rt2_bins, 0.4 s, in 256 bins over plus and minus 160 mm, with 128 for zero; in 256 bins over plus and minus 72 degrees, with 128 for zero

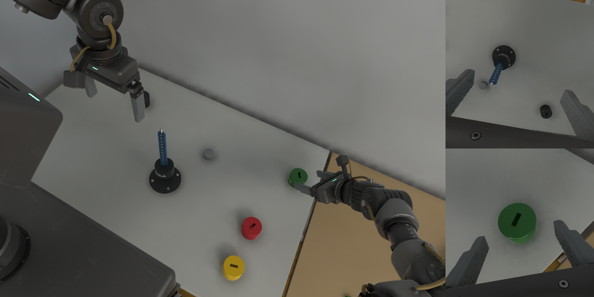R 649 -321 61, 35 61 -71, 87 -50 0, 84. L 365 128 387, 0 0 -100, 0 100 0, 110. Base. Camera 63 -226 863, 55 19 -81, 47 -87 11

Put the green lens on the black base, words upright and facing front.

0 138 148 107 128 128 127 90 128 128 128 128 128 128 0 128 128 128
